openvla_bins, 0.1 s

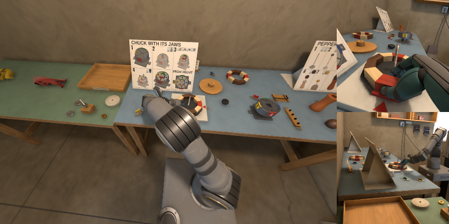R 59 -56 708, 26 -3 97, 96 10 -26, 20, tips 14 22 104, 18 54 105, 4 55 105. Base. Camera 1430, 0 -59 -81

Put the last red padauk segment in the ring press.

129 128 128 128 127 129 15 128 128 128 128 128 128 128 128 128 128 128 128
